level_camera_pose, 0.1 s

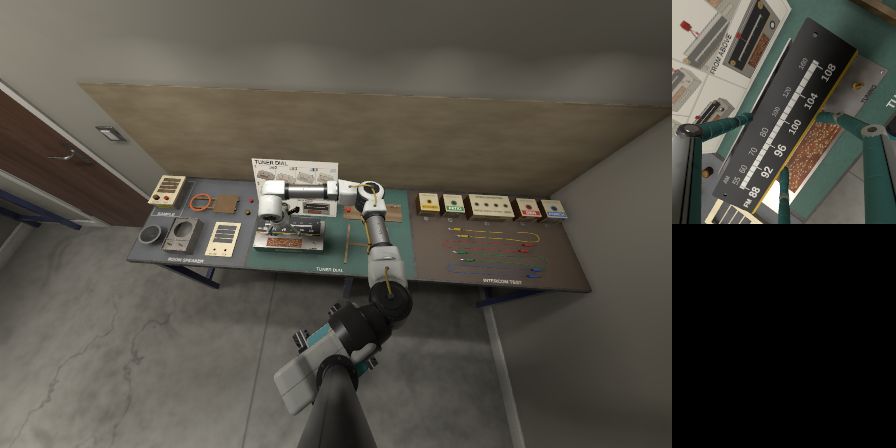R -230 961 479, 1 98 22, -5 22 -97, 106, tips 0 -59 200, 52 30 199, -52 30 200. Base. Head -35 62. Camera 1079, 0 89 46, 100 0 0
R443740370501598522495522403106t500500500i500500500m500500500 B500500500 E500500

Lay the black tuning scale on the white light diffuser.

R443741370502597523495523403091t500507500i497494500m503494500 E501500
